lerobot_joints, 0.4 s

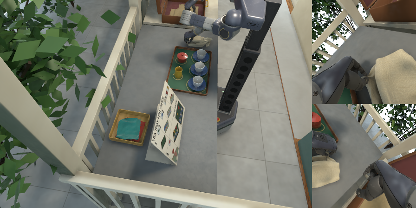R joints 83 86 -103 106 87 -52 -8, 420 -322 163, -15 -9 -98, 85 50 -17, 30, tips 15 16 124, 15 78 125, 6 44 74, -10 40 66, -22 39 59. L joints -24 79 -126 80 45 -71 125, 373 -133 24, 0 1 -100, -100 5 0, 0, tips 15 -40 123, 17 -55 124, 7 -45 63, -10 -43 56, -22 -42 51. Torso joints 637. Base. Camera 128 1402 1270, 19 -54 -82, -94 -33 0
{"right_j1.pos": 82.6, "right_j2.pos": 86.5, "right_j3.pos": -102.5, "right_j4.pos": 105.6, "right_j5.pos": 87.0, "right_j6.pos": -52.1, "right_j7.pos": -8.4, "right_grip.pos": 31, "right_thumb_x.pos": 15.1, "right_thumb_y.pos": 15.9, "right_thumb_z.pos": 124.5, "right_index_x.pos": 15.0, "right_index_y.pos": 77.7, "right_index_z.pos": 125.0, "right_middle_x.pos": 6.1, "right_middle_y.pos": 44.0, "right_middle_z.pos": 74.4, "right_ring_x.pos": -9.7, "right_ring_y.pos": 39.9, "right_ring_z.pos": 65.9, "right_little_x.pos": -21.6, "right_little_y.pos": 39.2, "right_little_z.pos": 59.1, "left_j1.pos": -23.6, "left_j2.pos": 78.8, "left_j3.pos": -126.3, "left_j4.pos": 80.5, "left_j5.pos": 45.4, "left_j6.pos": -70.6, "left_j7.pos": 125.4, "left_grip.pos": 0, "left_thumb_x.pos": 15.4, "left_thumb_y.pos": -39.8, "left_thumb_z.pos": 123.0, "left_index_x.pos": 16.7, "left_index_y.pos": -55.1, "left_index_z.pos": 124.1, "left_middle_x.pos": 6.8, "left_middle_y.pos": -45.1, "left_middle_z.pos": 62.9, "left_ring_x.pos": -9.9, "left_ring_y.pos": -43.0, "left_ring_z.pos": 55.9, "left_little_x.pos": -21.6, "left_little_y.pos": -41.9, "left_little_z.pos": 50.8, "t1.pos": 637.4, "forward.pos": 0.0, "left.pos": 0.0, "turn_left.pos": 0.0}

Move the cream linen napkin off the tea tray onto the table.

{"right_j1.pos": 82.6, "right_j2.pos": 86.5, "right_j3.pos": -102.5, "right_j4.pos": 105.6, "right_j5.pos": 87.1, "right_j6.pos": -52.1, "right_j7.pos": -8.3, "right_grip.pos": 31, "right_thumb_x.pos": 15.2, "right_thumb_y.pos": 15.6, "right_thumb_z.pos": 124.5, "right_index_x.pos": 15.0, "right_index_y.pos": 77.8, "right_index_z.pos": 125.0, "right_middle_x.pos": 6.1, "right_middle_y.pos": 44.0, "right_middle_z.pos": 74.4, "right_ring_x.pos": -9.8, "right_ring_y.pos": 40.7, "right_ring_z.pos": 65.9, "right_little_x.pos": -21.2, "right_little_y.pos": 39.5, "right_little_z.pos": 58.4, "left_j1.pos": -18.6, "left_j2.pos": 82.5, "left_j3.pos": -125.4, "left_j4.pos": 84.6, "left_j5.pos": 47.2, "left_j6.pos": -71.6, "left_j7.pos": 124.2, "left_grip.pos": 0, "left_thumb_x.pos": 16.1, "left_thumb_y.pos": -45.9, "left_thumb_z.pos": 121.0, "left_index_x.pos": 17.6, "left_index_y.pos": -49.4, "left_index_z.pos": 122.1, "left_middle_x.pos": 6.8, "left_middle_y.pos": -45.0, "left_middle_z.pos": 62.8, "left_ring_x.pos": -10.3, "left_ring_y.pos": -42.9, "left_ring_z.pos": 56.4, "left_little_x.pos": -21.2, "left_little_y.pos": -41.9, "left_little_z.pos": 50.7, "t1.pos": 637.1, "forward.pos": 0.0, "left.pos": -0.2, "turn_left.pos": 0.0}
